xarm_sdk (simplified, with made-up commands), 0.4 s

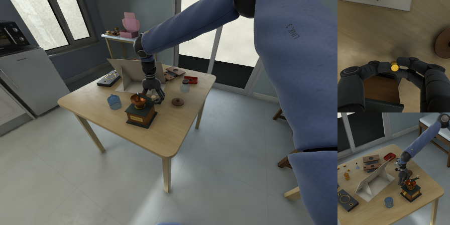R 805 77 37, -1 -3 -100, -13 -99 3, 12, tips 0 -19 158, 15 16 160, -15 15 160. Base. Camera 140 -4 554, 74 -2 -68, -3 -100 0
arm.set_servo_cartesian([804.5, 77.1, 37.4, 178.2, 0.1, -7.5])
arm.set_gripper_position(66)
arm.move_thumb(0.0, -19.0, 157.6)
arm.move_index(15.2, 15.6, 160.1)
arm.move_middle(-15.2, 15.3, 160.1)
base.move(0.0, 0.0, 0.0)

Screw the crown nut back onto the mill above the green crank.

arm.set_servo_cartesian([803.2, 77.5, 80.6, 178.1, -0.3, 1.6])
arm.set_gripper_position(0)
arm.move_thumb(0.0, -11.4, 154.3)
arm.move_index(15.2, 8.9, 156.8)
arm.move_middle(-15.2, 8.6, 156.8)
